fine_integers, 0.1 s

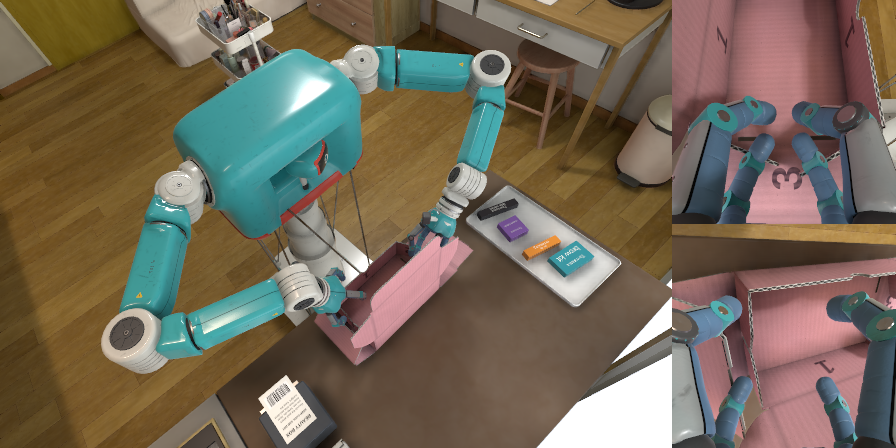R 392 -142 877, -2 39 -92, 71 65 26, 79, tips 0 -46 123, 46 0 123, 0 46 123, -46 0 123. L 429 79 838, 2 -76 -65, -73 -45 51, 24, tips 0 17 123, 17 0 123, 0 -20 124, -18 0 124. Base. Camera 741 -309 1739, -49 28 -82, 66 74 -14
39189,-14205,87670,-11288,-26975,-5361,7914,0,-4617,12315,4639,0,12317,0,4637,12299,-4578,0,12307,42935,7873,83795,21302,-9137,4450,2354,0,1725,12318,1679,0,12271,0,-1969,12416,-1801,0,12361,0,0,0

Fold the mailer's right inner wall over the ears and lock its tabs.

41295,-17153,85849,-10746,-25824,-7946,7917,0,-4542,12302,4603,0,12316,0,4703,12226,-4673,0,12297,42826,7796,82538,21276,-9062,4312,5103,0,1752,12270,1666,0,12301,0,-4721,12766,-3565,0,12704,16,2,-5
